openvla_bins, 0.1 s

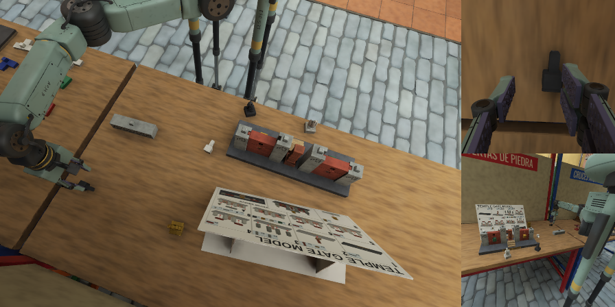R -439 67 702, 3 38 92, -30 88 -36, 46. Base. Camera 761, 5 -36 -93

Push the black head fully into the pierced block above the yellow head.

124 130 128 128 130 131 97 128 128 128
